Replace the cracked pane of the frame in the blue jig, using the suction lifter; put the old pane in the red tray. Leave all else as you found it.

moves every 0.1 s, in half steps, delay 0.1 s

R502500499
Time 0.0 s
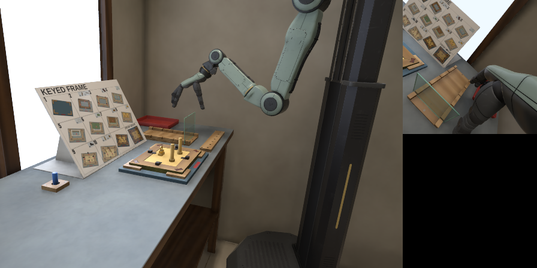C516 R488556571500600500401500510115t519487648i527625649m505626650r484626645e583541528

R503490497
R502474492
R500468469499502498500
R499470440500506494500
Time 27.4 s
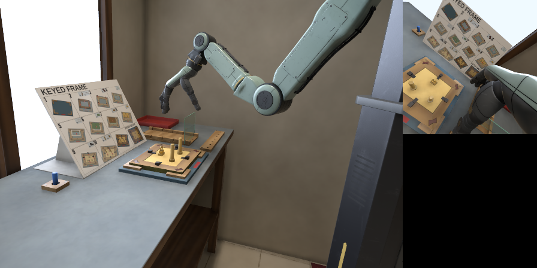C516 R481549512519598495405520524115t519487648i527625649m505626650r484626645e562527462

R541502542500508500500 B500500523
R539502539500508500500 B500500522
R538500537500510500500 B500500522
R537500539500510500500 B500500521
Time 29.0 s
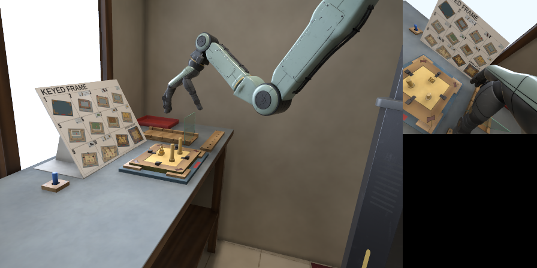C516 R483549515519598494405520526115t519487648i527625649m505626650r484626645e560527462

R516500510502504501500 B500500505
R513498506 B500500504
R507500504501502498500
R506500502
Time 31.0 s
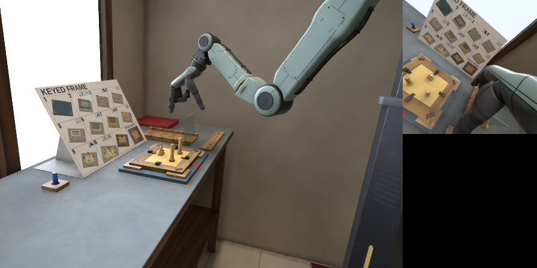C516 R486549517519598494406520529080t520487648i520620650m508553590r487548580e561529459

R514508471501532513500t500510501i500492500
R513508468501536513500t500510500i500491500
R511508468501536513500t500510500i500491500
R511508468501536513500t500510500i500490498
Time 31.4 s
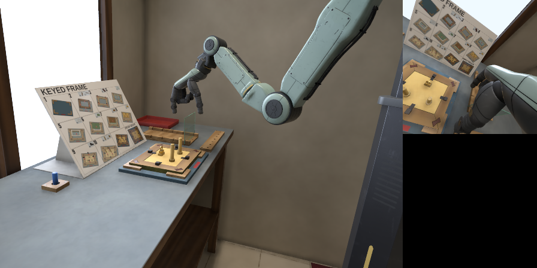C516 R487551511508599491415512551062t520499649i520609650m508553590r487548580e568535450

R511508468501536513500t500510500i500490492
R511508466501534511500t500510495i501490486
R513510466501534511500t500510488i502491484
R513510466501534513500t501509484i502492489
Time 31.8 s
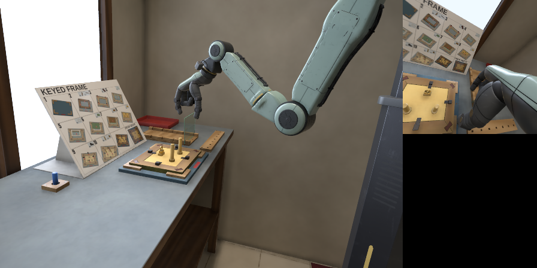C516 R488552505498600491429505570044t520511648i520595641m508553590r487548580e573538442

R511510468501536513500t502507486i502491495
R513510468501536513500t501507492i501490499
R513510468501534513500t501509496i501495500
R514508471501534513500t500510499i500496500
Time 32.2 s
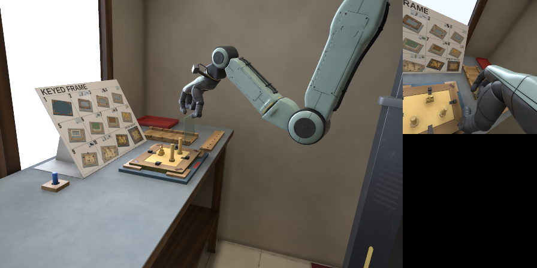C516 R490554497486599494451498587026t522523630i523583631m508553590r487548580e581541433

R514508471501536513500i500498500
R513510473501536513500t500498500i500497500
R515512473501534513500t501501498i502492497m500500498r500500498
R517510474501534513500t500499500i500500499m500500501r500501500
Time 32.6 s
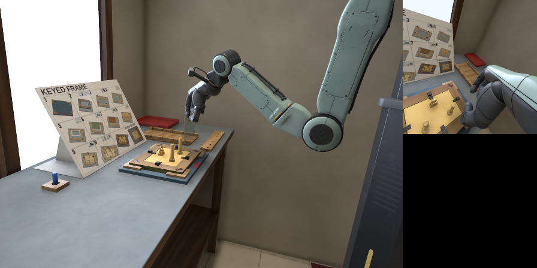C516 R491555490476597500476494597016t522531629i523579631m508552589r487548580e588543426

R517510476499536512500t500503500i499502500m500500501r500500501
R516514477499536512500t500502500r500500501
R513518474499536510500t500502500
R508522469499536510500
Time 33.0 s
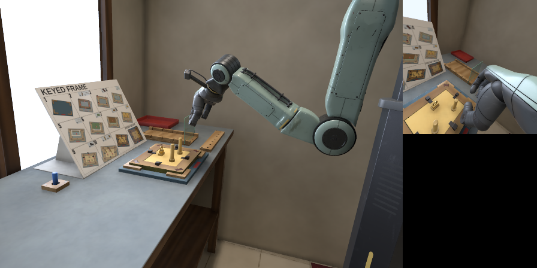C516 R493557483467594509504492600014t522533629i523578630m508552590r487548580e593543423

R505536466500534508500
R501554465499534504500
R496572476497526495500
R490586491495512488500
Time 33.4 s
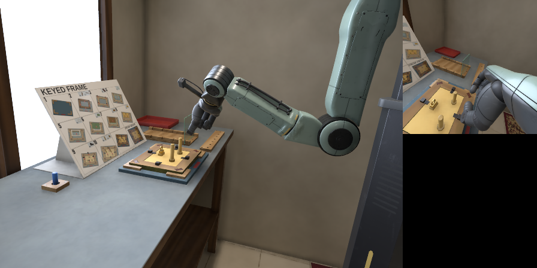C516 R494567476466592519534493594013t522533629i523579630m508552590r487548580e592543423

R491578502495504488500
R498552506496500491500
R502528507497500495500
R503514505
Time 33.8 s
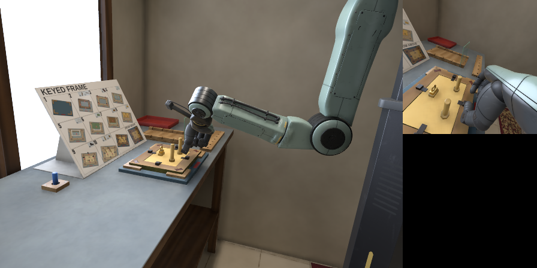C516 R492581476474595518536492593013t522533629i523579630m508552590r487548580e588543423

R502508501498500499500
hold
hold
R503502503
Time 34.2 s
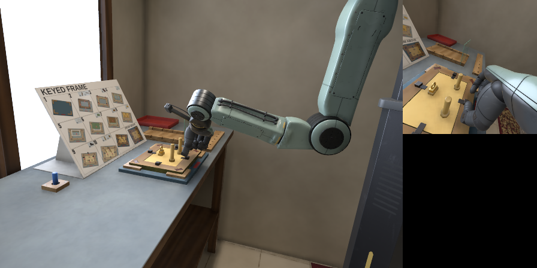C516 R492582476475595518537493593013t522533629i523579630m508552590r487548580e588543423

hold
hold
hold
hold
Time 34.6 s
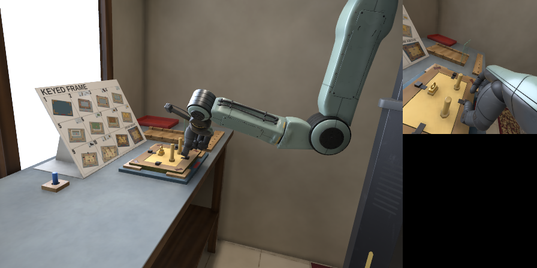C516 R492582476475595517537493593013t522533629i523579630m508552590r487548580e588543423

hold
hold
R505502505
hold
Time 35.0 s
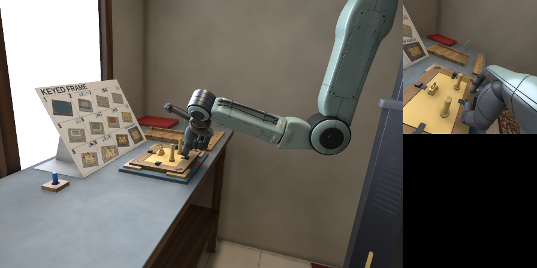C516 R492582476475595517537493593013t522533629i523579630m508552590r487548580e588543423

hold
hold
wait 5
R501518502
R499532502
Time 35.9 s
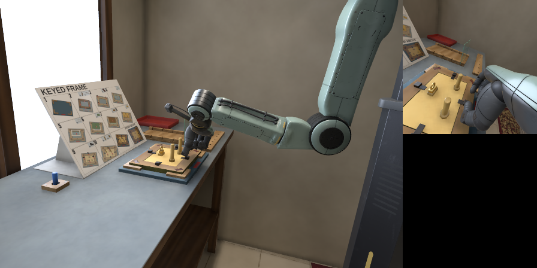C516 R492583476475595517537493593013t522533629i523579630m508552590r487548580e588543423

R499530502
R499522502
R500514500
R502508501
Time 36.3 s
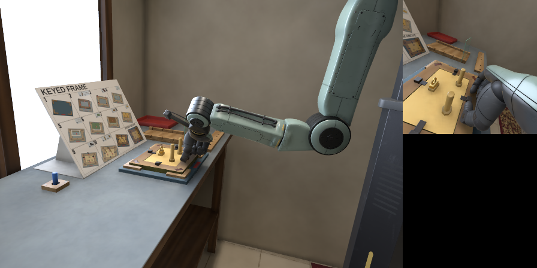C516 R491588476475595517537493593013t522533629i523579630m508552590r487548580e588543423

hold
R503504503498498499500
hold
R503504503500500500500
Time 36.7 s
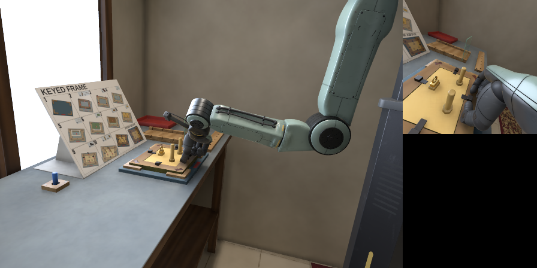C516 R491589476475595517536493593013t522533629i523579630m508552590r487548580e588543423

Rt500501500i500499500
Rt500505500i501496500
hold
Ri500496500
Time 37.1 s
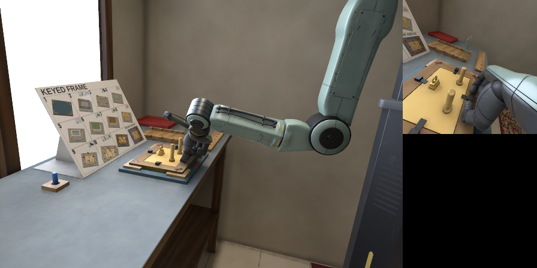C516 R491589476475595517536493593008t523537628i524575630m508552590r487548580e588543423

Ri500496500
Rt499501500i500496500
Rt499502500i500496500
Rt499503500i500496500
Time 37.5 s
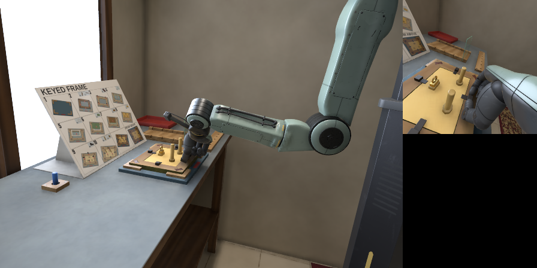C516 R491589476475595517536493593004t523539628i524571630m508552590r487548580e588543423

Rt500504500i500498500
Rt500504500i500501500
Rt500503498i501496498m500500499r500500499
Rt501507496i502490495m500499496r500500496
R501502502500498500500t501509495i502488494
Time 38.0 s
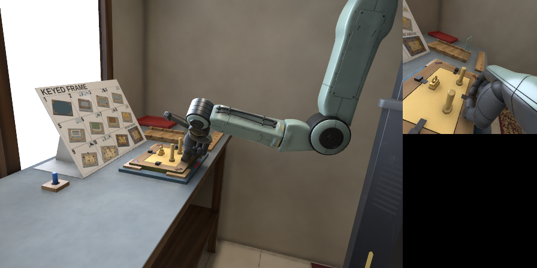C516 R491589476475595517536493593001t523541628i524570630m508552589r487548579e588543423

R501502502500484500500t500505497i501493497m500500496r500500496
R503502503500470500500t500504498i501495498m500500496r500500497
R503502503499464502500m500500496r500500497
R503502503499464502500t500505498m500500496r500500497
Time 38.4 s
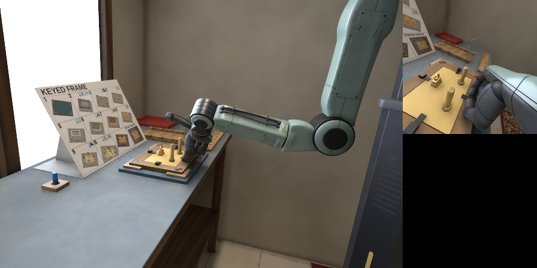C516 R491589476474595514525493597001t523540628i525569630m508552584r487548574e592543423

R503502503500474500500t500507497i501494497m500500496r500501497
R503502503500488500500t500508496i501493496m500500496r500501497
R502500501499508502500t500505498i501496498m500500497r500501497
R504498501499526502500t500506497i501495497m500501498
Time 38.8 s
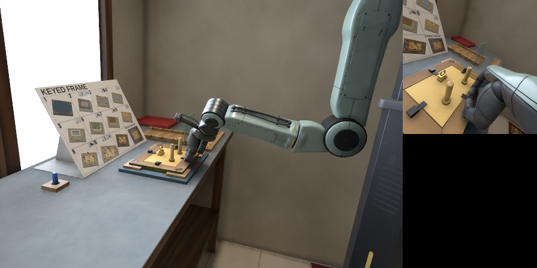C516 R491589476472596508506493600001t523540628i524569630m508552579r487549570e598543421

R502496501500534500500t500507497i501493497r499501498
R502496501501534498500t500509496i501492496m500502499r499502499
R502494501500526500500t501510495i502491495
R502492501500518500500t501511494i502490494m500501499
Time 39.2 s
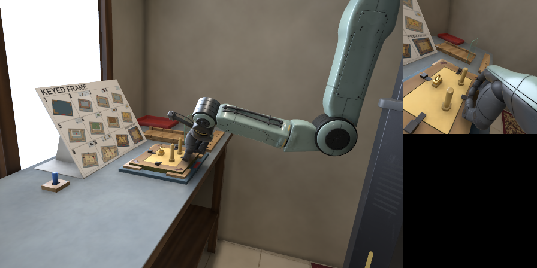C516 R491588476474595516531493595002t522541628i524569630m508554576r486551568e590543423

Rt501510495i502491495
Rt501506497i501494497r500500499
R503502503t501504498i501496498
hold
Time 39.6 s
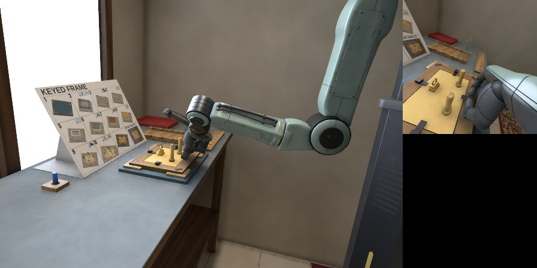C516 R491586476475595517536493593002t522541628i525569630m508554576r486552568e588543423

hold
R504490501t500506498i500494498
R503480497
R499476479499492496500
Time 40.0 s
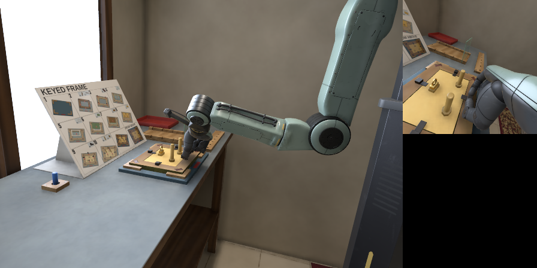C516 R491585476475595517536493593002t522540628i524569631m508554576r486552567e588543423

R495478457500482492500
R492488438501474490500
R491496425501468488500t501507497i501493496
R490500421500466485500t502509496i502492495
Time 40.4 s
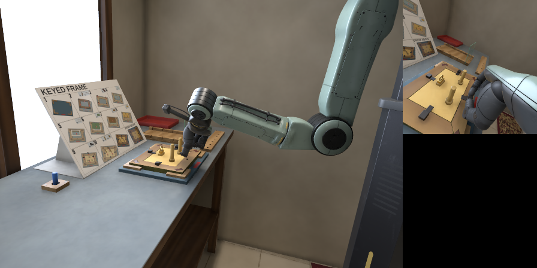C516 R490581465479597514521490597002t522540628i524569631m508554576r486552567e590543422

R490502419500466485500t502510496i502491495
R490504421500466485500t502512495i502490494
R490504421499468487500t502513494i502488493
R490502419499468487500
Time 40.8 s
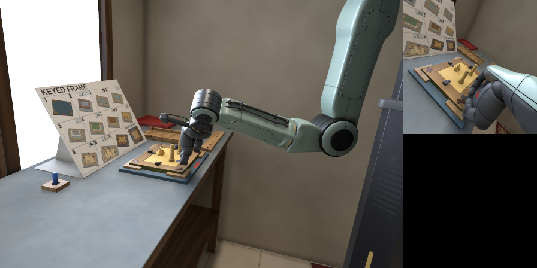C516 R487580447487598511494488599002t522541628i525569631m508554576r486552567e591543421

R490502419500466485500
R490502419498466485500
R490508421497468487500
R490532427499470487500
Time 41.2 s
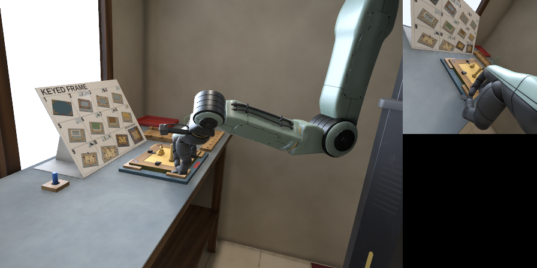C516 R485580429495599510469489595002t522541628i524569631m508554576r486552567e589543420

R491554440499474489500
R497556466
R501548490498496499500
R504532499
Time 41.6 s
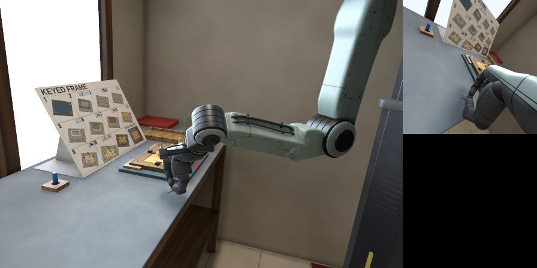C516 R484590418500600510455491589002t522541628i524569631m508554576r486552567e588543419

R504518501
R502510501t502512495i502489494
Rt501507497i501493496
R503504503t501506497i501494497
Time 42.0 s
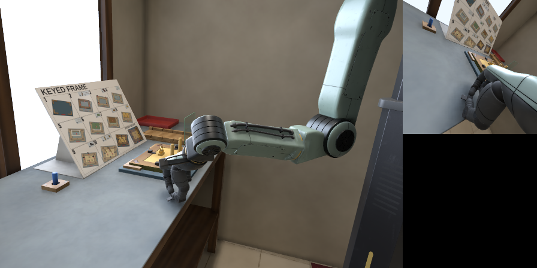C516 R484594418499600509455492589002t522541629i524569631m508554576r486552567e588543419

R503504503
Rt501507497
Rt501508497i501493496
Rt501507497i501494497
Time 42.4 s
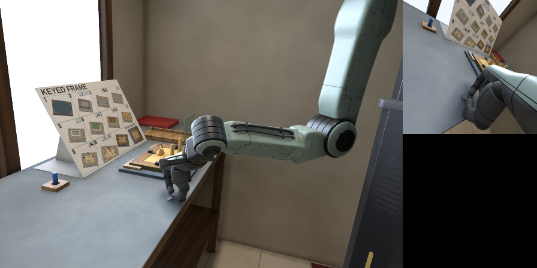C516 R484594418499600509455492589002t522540628i524568631m508554576r486552567e588543419

Rt500502499i500498499
Rt500499500i500501500
hold
Rt500499500i500501500
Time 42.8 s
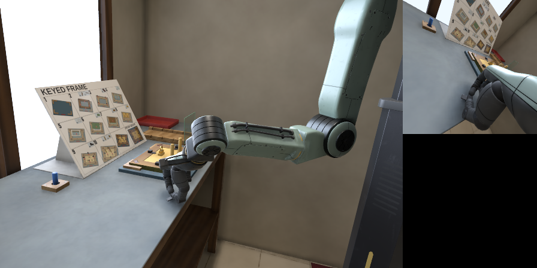C516 R484594418499600509455492589004t522539628i524570631m508554576r486552567e588543419

Rt500499500i500501500
Rt500497500i499503500
R502502501t500492500i499509500m500499504r500499504
Rt500493501m500498508r501497507
